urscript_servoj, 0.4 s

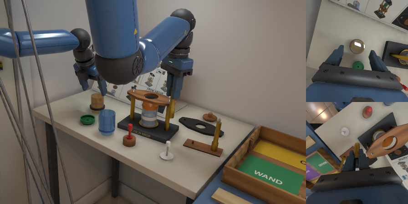R joints -7 7 99 0 -105 25, 474 -166 191, 0 0 -100, 30 95 0, 15. L joints -9 -7 95 -7 -67 -160, 470 181 104, 38 6 -92, 16 -99 0, 78. Torso joints 817. Base. Camera -289 -592 540, 76 50 -40, 58 -81 8
servoj([-0.1261, 0.1198, 1.7211, -0.0028, -1.8365, 0.4352]) # right
rq_move(213) # right
servoj([-0.1569, -0.1238, 1.6665, -0.1300, -1.1669, -2.7941]) # left
rq_move(44) # left
set_torso([0.817])
set_base([0.000, 0.000, 0.0000])

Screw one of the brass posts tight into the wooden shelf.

servoj([-0.3301, 0.1493, 1.8111, 0.0015, -1.9440, 0.1827]) # right
rq_move(254) # right
servoj([-0.1560, -0.1237, 1.6658, -0.1292, -1.1661, -2.7952]) # left
set_base([0.000, 0.000, -0.0001])
